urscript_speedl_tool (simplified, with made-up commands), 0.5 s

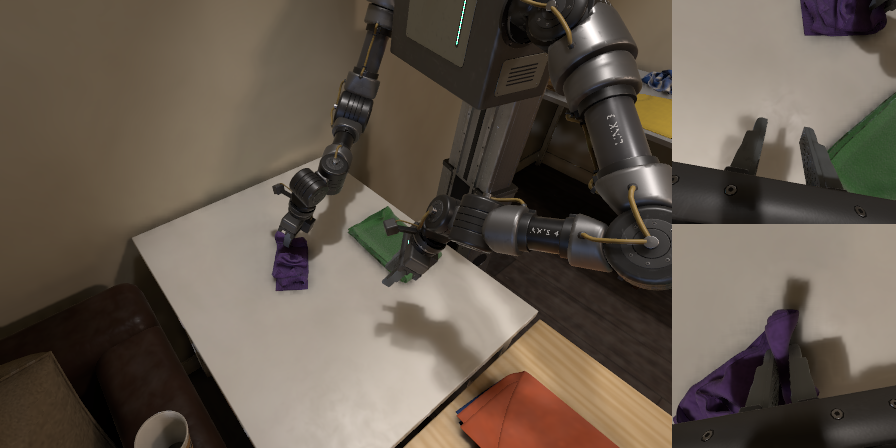R -129 807 808, -31 95 7, 42 7 90, 12. L 122 686 585, -45 89 11, 24 0 97, 36. Base. Camera 1627, 0 68 74, 100 0 0

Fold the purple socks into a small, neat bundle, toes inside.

right: speedl(in_tool([0.000, -0.008, 0.001, 0.00, -0.01, 0.00]), a=5)
right: rq_move(244)
left: speedl(in_tool([0.000, 0.000, 0.000, 0.00, 0.00, 0.00]), a=5)
left: rq_move(172)
set_base([0.000, 0.000, 0.000])
